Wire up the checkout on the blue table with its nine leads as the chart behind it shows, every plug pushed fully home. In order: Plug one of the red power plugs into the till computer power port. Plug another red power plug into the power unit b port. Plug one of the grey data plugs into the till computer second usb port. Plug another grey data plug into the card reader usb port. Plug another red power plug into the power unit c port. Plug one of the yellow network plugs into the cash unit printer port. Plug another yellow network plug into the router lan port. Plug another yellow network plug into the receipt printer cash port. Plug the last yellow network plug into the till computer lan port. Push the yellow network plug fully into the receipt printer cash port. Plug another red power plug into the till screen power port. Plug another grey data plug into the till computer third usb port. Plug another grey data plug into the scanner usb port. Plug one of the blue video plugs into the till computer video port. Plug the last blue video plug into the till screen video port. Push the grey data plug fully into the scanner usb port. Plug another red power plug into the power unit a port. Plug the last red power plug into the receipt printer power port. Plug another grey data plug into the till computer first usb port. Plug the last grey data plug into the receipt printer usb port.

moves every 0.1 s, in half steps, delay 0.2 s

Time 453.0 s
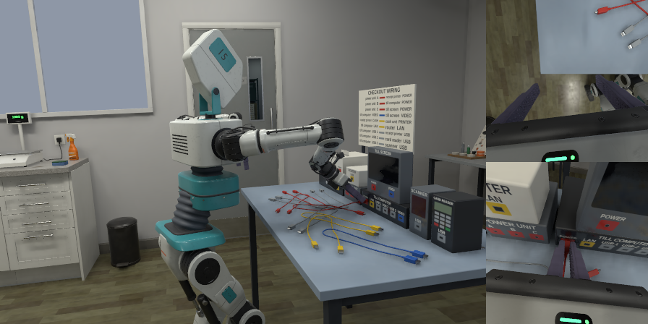C509 R624602600572568512517500401012e570522525 L497577699510599503531500405128e417517715

R496498499500500500510
hold
hold
hold
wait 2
R496498499
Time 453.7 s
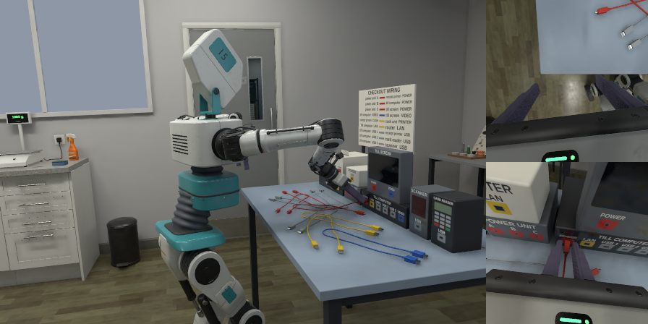C509 R624602600573567513517500401022e570522525 L496577699510599503531500405128e417517715

R480480496e497484493
R465462493500504500500e496474491
R465464491500514500500e498478508
R473474491500524502500
R480482490500532502500
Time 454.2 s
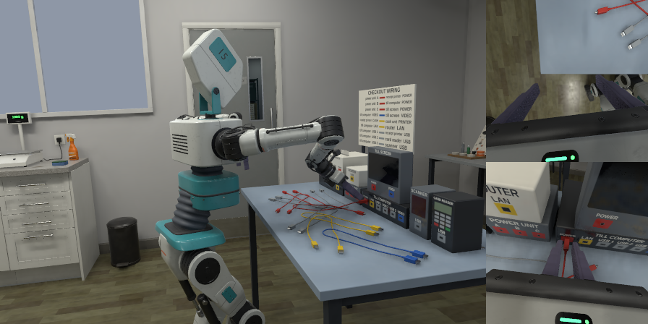C509 R619597599573567512516500401022e569519524 L496577699510599503531500405128e417517715

R482484488500536502500
R480488486500536502500
R478490486500536502500
R476498485500536502500
R477504483500536502500
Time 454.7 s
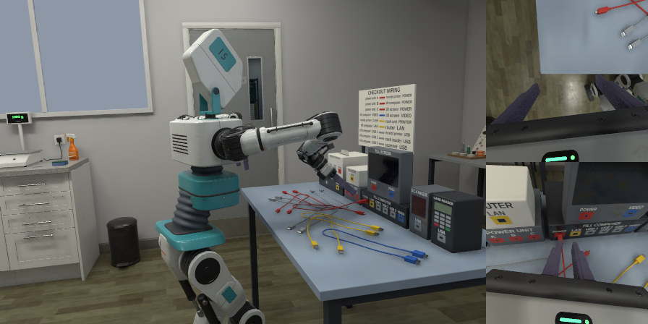C509 R613592596572569491487500401022e570517533 L496577699510599503531500405128e417517715

R481512484502536500500e500510541
R485518485502536500500e499510535
R487520485502534502500
R488522487500534502500
R490528490500530500500
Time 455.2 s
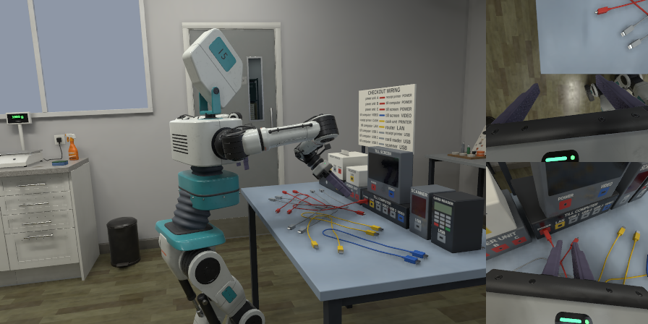C509 R607594591563570466451501413022e570520545 L496577699510599503531500405128e417517715

R493532493502522500500
R497522495
R498506498500502500500
hold
hold
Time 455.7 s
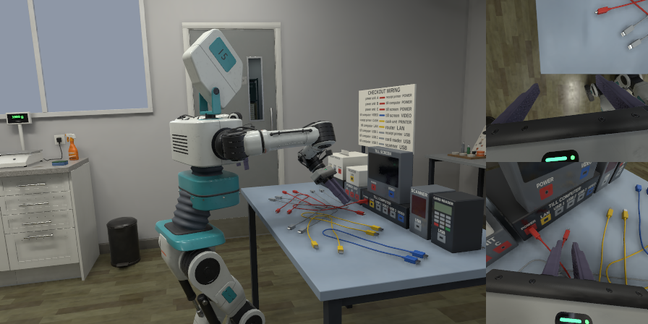C509 R605601589554571454435500424022e570525550 L497577699510599503531500405128e417517715

hold
hold
R523506484500514500500
R545514468500526500500
R545522466500528500500
R534526472500524500500
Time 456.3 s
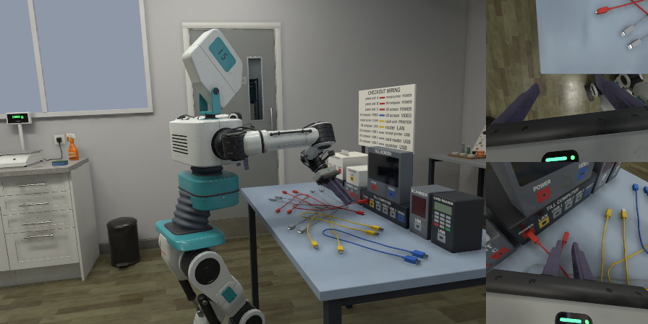C509 R610602586549571449428500431022e570527551 L496577699510599503531500405128e417517715

R520528481500514500500
R510528490500504500478
R505516497
hold
hold
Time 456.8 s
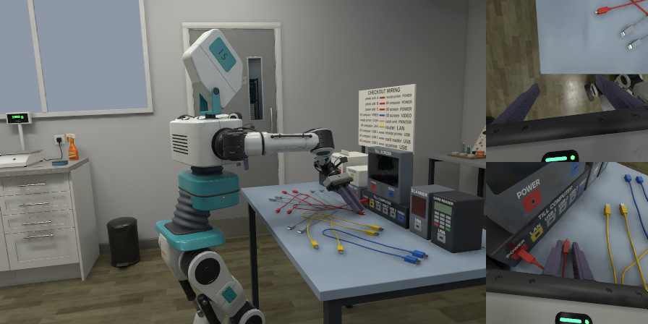C509 R615609581542571443420499440022e569531552 L496577699510599503531500405128e417517715

hold
hold
R500496500
R500480500
R498460502500496500500
R494446511500482500500
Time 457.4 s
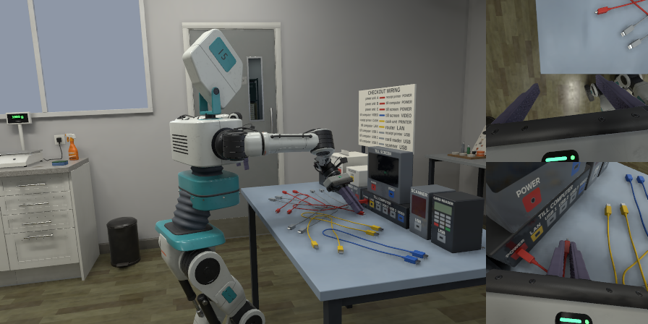C509 R615608581542571443420500440012e570531552 L496577699510599503531500405128e417517715

R487440526500468500500
R472444550500456500500
R460454570500450500500e496458497
R455468585498446500500
R455480593498444502500
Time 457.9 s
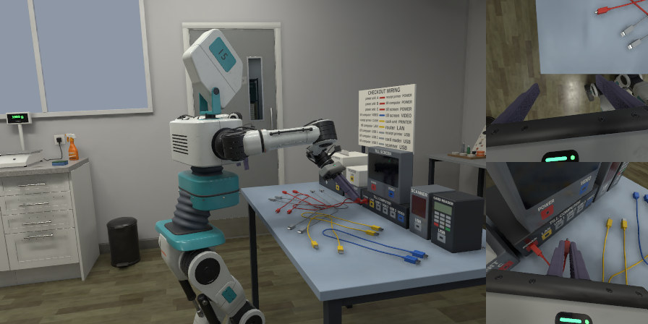C509 R611593590557571458440501420012e570520547 L496577699510599503531500405128e417517715

R464492601500446502500
R477502606500446500500
R497516599500446500500
R518530587502450500500
R537538562502458500500e504512493
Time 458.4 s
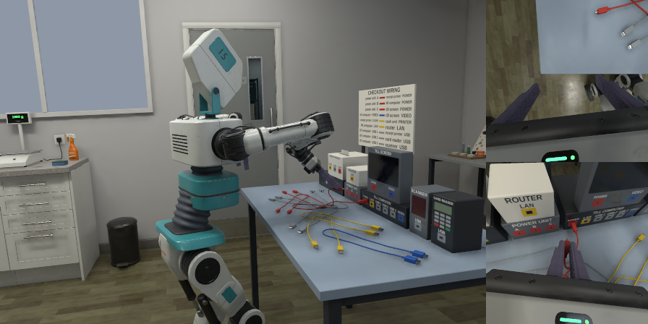C509 R601590613570570488483499401012e569517552 L496577699510599503531500405128e417517715

R546540537502468500500
R549538518502484500500
R547536507500496500500
R530520504
R510506500
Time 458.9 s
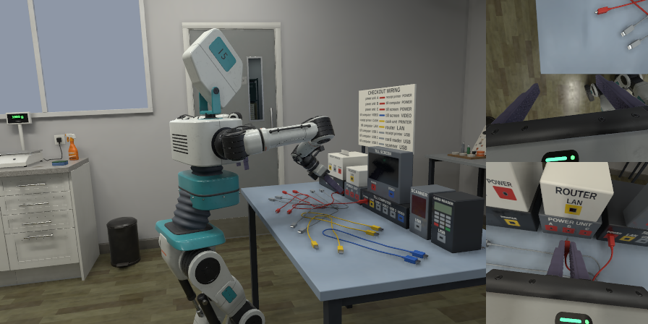C509 R610599629570571512516500401012e569521552 L496577699510599503531500405128e417516715

hold
hold
hold
hold
hold
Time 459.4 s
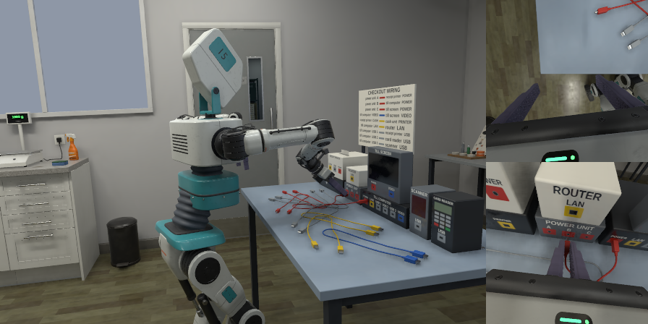C509 R614602629570571512517500401012e569523553 L496577699510599503531500405128e417516715

R506500501
R512500502
R514500503500498500500
R512500502
R514500501
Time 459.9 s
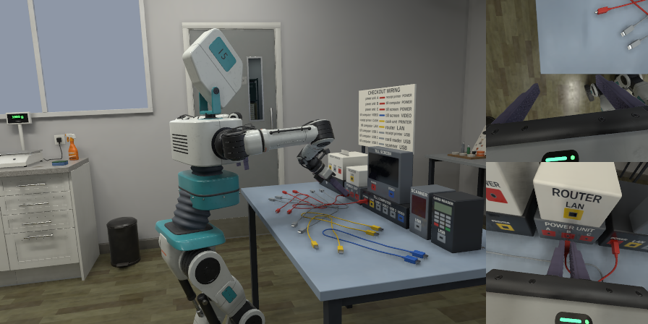C509 R616602630570571512517500401012e569524553 L496577699510599503531500405128e417516715

R516500501
R522500502
R528500503
R528500503
R524502503
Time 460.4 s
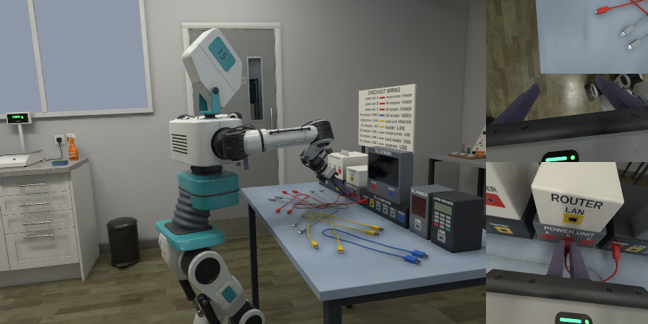C509 R618602630569572512517500402012e569524553 L496577699510599503531500405128e417516715

R506500499
R496500497
R494500499
hold
R496500499
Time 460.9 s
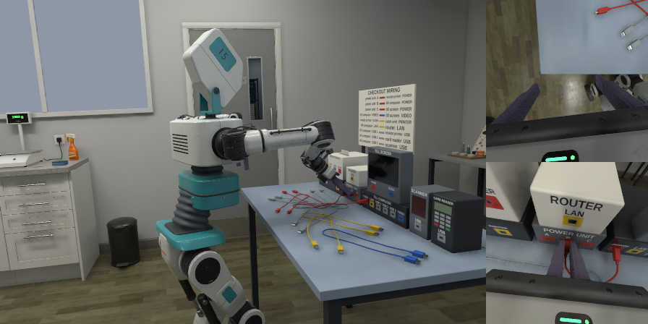C509 R619602630570570512518500402012e569524553 L497577699510599503531500405128e417516715

hold
R496500499500500500510
hold
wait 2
R496496499
R478478496
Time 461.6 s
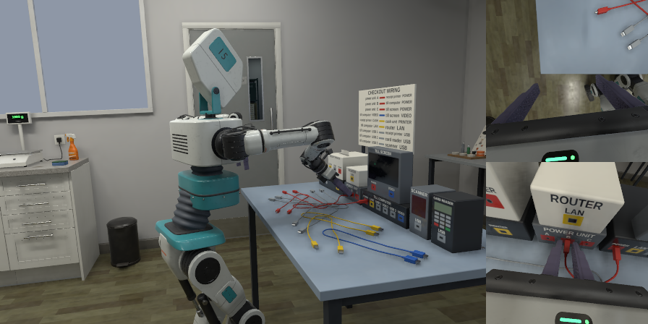C509 R619602630570570512518500402022e569524553 L496577699510599503531500405128e417516715

R460458494500498500500e499464485
R457456500500484500500
R462464509500468502503
R457470522500456502500
R450472535498446500500
